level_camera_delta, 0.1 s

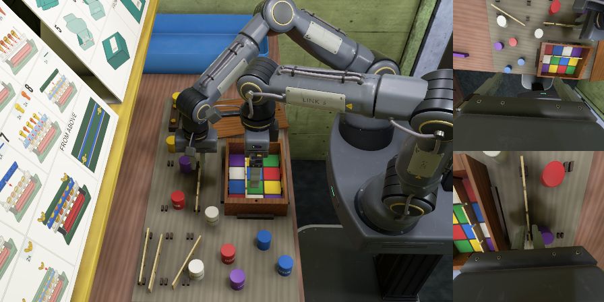R -81 970 848, 0 100 0, -100 0 2, 15. L 60 747 662, 0 100 0, 2 0 100, 110. Base. Camera 1050, 0 73 68, 100 0 0

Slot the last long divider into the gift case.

R500502500500500501500 L500500500 B500500500
